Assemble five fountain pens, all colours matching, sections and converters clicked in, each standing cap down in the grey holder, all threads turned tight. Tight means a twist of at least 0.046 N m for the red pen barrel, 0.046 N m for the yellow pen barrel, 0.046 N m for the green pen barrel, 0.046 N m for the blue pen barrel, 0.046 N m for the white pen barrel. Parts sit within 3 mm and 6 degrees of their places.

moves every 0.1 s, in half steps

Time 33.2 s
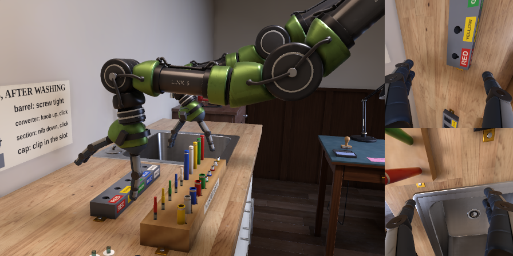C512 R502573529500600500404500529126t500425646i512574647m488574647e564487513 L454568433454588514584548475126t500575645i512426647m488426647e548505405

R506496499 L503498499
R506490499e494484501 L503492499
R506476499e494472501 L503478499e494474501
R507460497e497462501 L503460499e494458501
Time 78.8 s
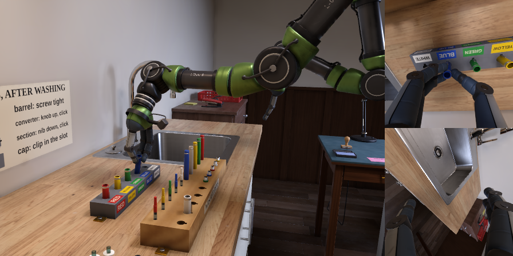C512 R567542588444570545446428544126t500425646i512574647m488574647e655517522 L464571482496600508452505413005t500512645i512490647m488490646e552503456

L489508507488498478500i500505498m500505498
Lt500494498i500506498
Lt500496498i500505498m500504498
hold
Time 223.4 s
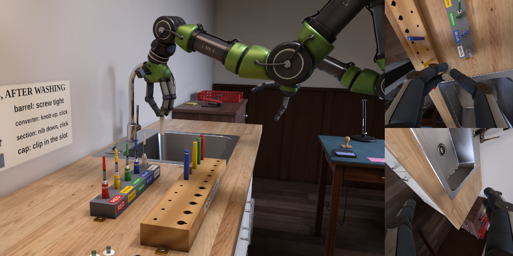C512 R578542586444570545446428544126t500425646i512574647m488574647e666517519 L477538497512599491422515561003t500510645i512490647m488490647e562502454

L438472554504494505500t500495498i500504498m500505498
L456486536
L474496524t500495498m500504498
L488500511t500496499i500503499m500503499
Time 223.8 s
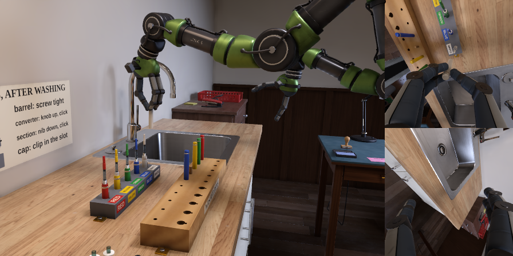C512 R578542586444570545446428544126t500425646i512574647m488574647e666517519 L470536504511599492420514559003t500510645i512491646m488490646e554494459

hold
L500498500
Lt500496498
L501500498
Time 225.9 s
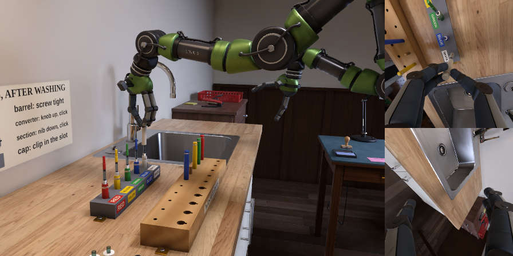C512 R578542586444570545446428544126t500425646i512574647m488574647e666517519 L465549500511599494420512559003t500510645i512490646m488490647e552493457

L503534499500510500500
L504524500502522501500
L504514500500542500500
L504510500500560500500
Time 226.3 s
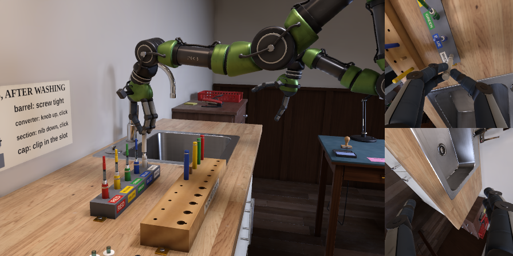C512 R578542586444570545446428544126t500425646i512574647m488574647e666517519 L465554500510599493426512567003t500510645i512490646m488490647e552493457

L504506500500576500500
L504504500502586501500
L506504501502588501500
L504504500502584501500
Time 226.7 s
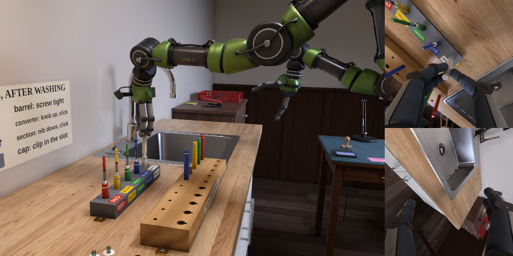C512 R578542586444570545446428544126t500425646i512574647m488574647e666517519 L466555500506599489463512592003t500510645i512490646m488490647e549490456

L506506499500572500500
L506506499500558500500
L506504499501538498500
hold
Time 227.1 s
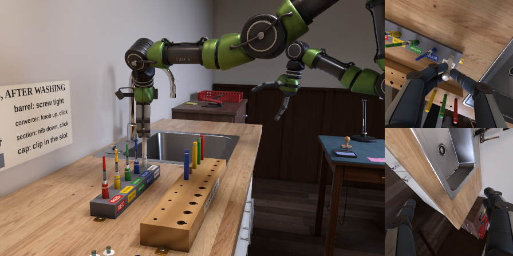C512 R578542586444570545446428544126t500425646i512574647m488574647e666517519 L466556500502599488497512599003t500510645i512490646m488490646e545486457

Lm500504498
Lt500495498m500505498
Li500504498
hold
L503502499491514504500t500492497i500507498m500507498
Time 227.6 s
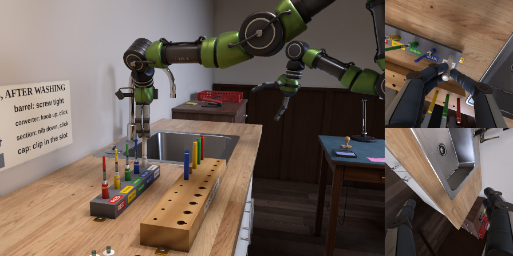C512 R578542586444570545446428544126t500425646i512574647m488574647e666517519 L466556500502599488501512599002t500510645i512491646m488490646e544485457

L506502501474542507500t500490496i500508498m500508497
L509502501469580512500
L511502497476616511500i500508497m500509497
L510500495489640507500i500508496m500509496
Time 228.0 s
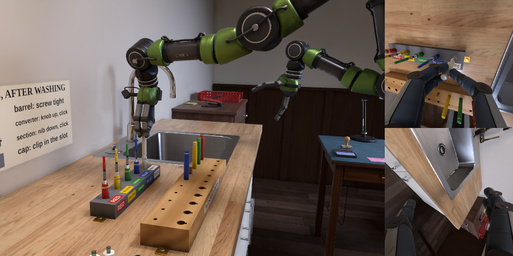C512 R578542586444570545446428544126t500425646i512574647m488574647e666517519 L467556500490597477534525591001t500509644i512491647m488491646e543482461

L510500492496652502500
L509500489498656499500
L507500488498656499500
R501498498 L507500488498656499500
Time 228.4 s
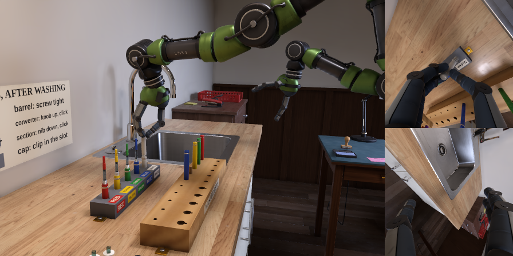C512 R578542586444570545446428544126t500425646i512574647m488574647e666517519 L467556499474596492590527533001t500509644i512491646m488491646e542480462

L505500489498656499500
L504500490498656499500
L501500491498656499500
L498500492497658501500
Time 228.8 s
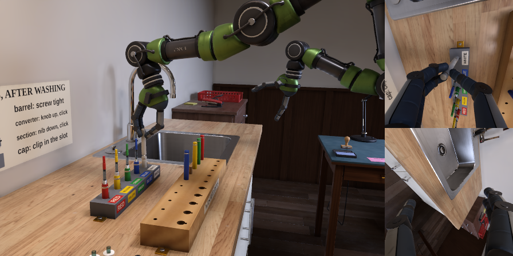C512 R578542586444570545446428544126t500425646i512574647m488574647e666517519 L467556498477596514583527451001t500509644i512491646m488491646e542478463

L495500492499658502500
L494500494499658502500
L495498497499658502500
L494498499499658502500
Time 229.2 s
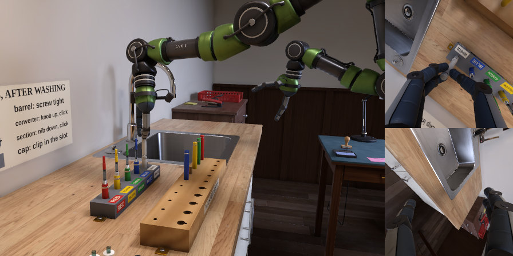C512 R578542586444570545446428544126t500425646i512574647m488574647e666517519 L466556498496596528515528405001t500509644i512491646m488491646e542479463

L496500500499656502500
L494500501499656502500
L496500502499656502500
L497498505499658502500
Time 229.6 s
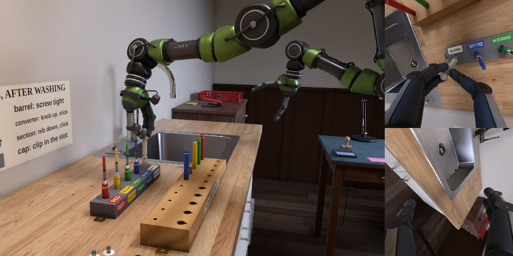C512 R578542586444570545446428544126t500425646i512574647m488574647e666517519 L465556498519596521436528428001t500509644i512491646m488491646e543480463

L499498506501656503500
L499498506501646503500
L500498504501626503500
L501498503501594503500
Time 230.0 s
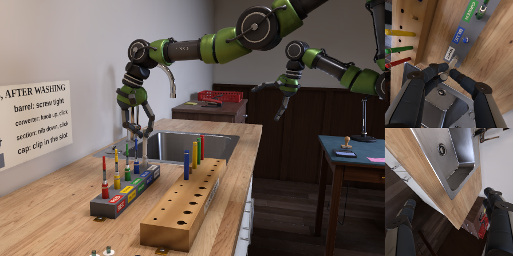C512 R578542586444570545446428544126t500425646i512574647m488574647e666517519 L465556499527596500404527499001t500509644i512491646m488491646e544482462

L502498501501554503500
hold
L502498497
hold
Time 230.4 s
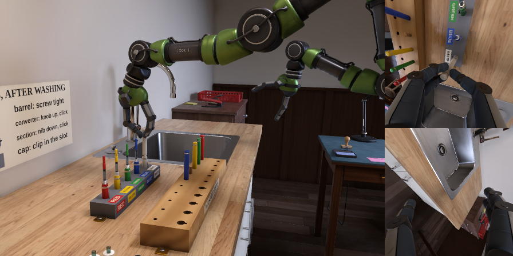C512 R578542586444570545446428544126t500425646i512574647m488574647e666517519 L465556500526596494406526522001t500509644i512491646m488491646e544482462

hold
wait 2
L504498498
L507498497
hold
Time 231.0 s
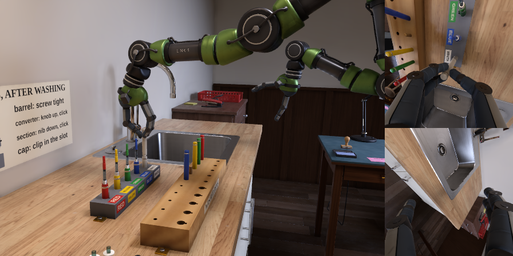C512 R578542586444570545446428544126t500425646i512574647m488574647e666517519 L465556499526596494406526522001t500509644i512491646m488491646e544483462

hold
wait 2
Lt500492496i500507497m500506497
Lt500500499i500500499m500500499
L502496497500494500500t500508501i500493500m500493500
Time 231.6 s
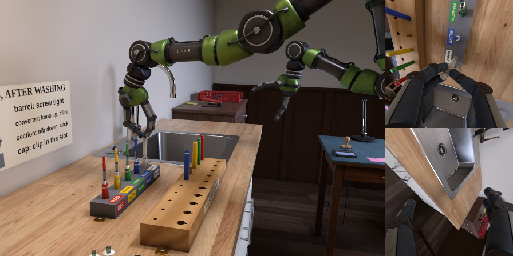C512 R578542586444570545446428544126t500425646i512574647m488574647e666517519 L465556499526596494406526522003t500510644i512490646m488489646e545483462

L502496497500486500500t500511501i500490500m500491500
L502496497500462500500t500512501i500490500m500490500
L503496495500434500500t500507501i500492501m500492501
L504498493500398500500t500502500i500494500m500494501
